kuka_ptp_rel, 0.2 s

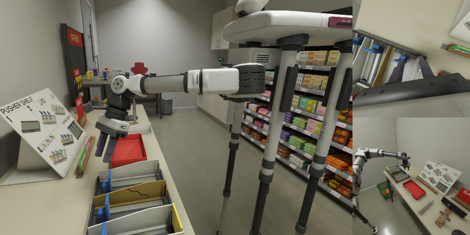R joints -74 102 94 101 -79 -74 111, 779 256 106, 32 25 -91, 61 -79 0, 40. Torso joints 665. Base. Camera 655 819 404, -17 -94 -30, -98 17 3

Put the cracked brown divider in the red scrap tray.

PTP_REL {A1 -9.11, A2 -2.13, A3 -1.72, A4 2.19, A5 -3.09, A6 5.32, A7 19.80}
